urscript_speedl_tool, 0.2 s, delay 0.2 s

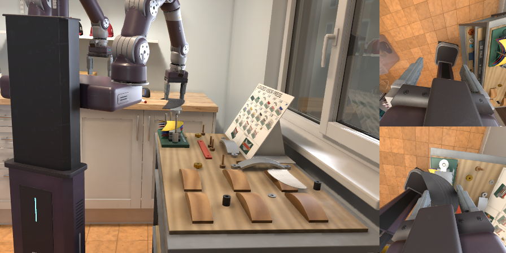R -56 249 1577, -6 99 13, 91 0 41, 66. L -406 165 1621, 0 100 0, 95 0 -30, 94. Base. Camera 455, 1 24 97, 100 -6 0

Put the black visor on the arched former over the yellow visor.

speedl(in_tool([-0.017, 0.003, 0.156, -0.08, -0.19, 0.02]), a=5) # right
rq_move(102) # right
speedl(in_tool([0.002, -0.001, 0.001, 0.00, 0.00, 0.00]), a=5) # left
rq_move(0) # left
set_base([0.000, 0.000, 0.00])
